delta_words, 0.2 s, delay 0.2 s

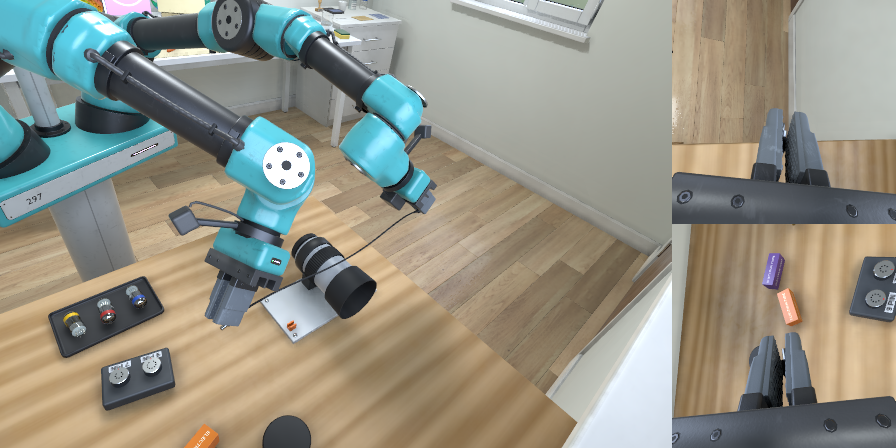R -90 418 297, -28 68 -68, -74 29 60, 7. L 228 420 593, 71 67 23, 52 -26 -82, 8. Camera 599, 8 64 76, 99 -13 0

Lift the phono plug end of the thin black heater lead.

R left 18 down 78 tipaway 4 cw 8 tipright 3 close 7 L left 13 down 77 away 1 tipnear 3 ccw 7 tipleft 4 close 8
